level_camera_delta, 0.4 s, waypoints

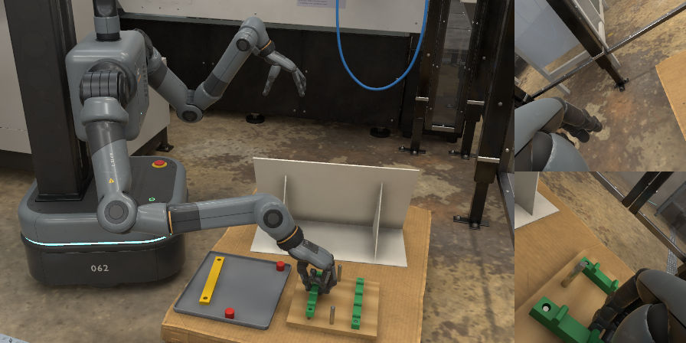R 148 811 1062, 3 100 -4, 98 -3 -18, 12, tips 17 30 123, 25 59 124, 6 58 124, -13 42 57. L 92 543 1737, 0 100 0, -100 0 -7, 96, tips 17 13 122, 29 -106 123, 6 -107 125, -18 -107 121. Base. Camera 1000, 0 43 90, 100 -1 0

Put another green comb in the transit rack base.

R498501500500503500488t504532487i499485494m500484493r500499500 L500500500 B500500500
